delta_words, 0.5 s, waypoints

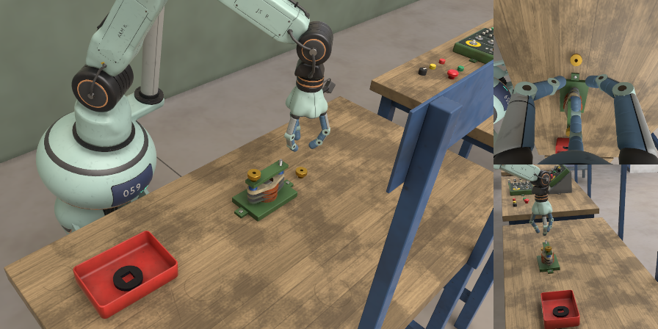R 162 671 961, 0 100 0, 31 0 -95, 36, tips 0 -26 146, 23 13 146, -22 13 146. Base. Camera 791, 3 61 79, 100 -5 0

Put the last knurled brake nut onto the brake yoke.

R right 10 down 70 away 10 ccw 43 open 1i499500500m500500500 B501500500
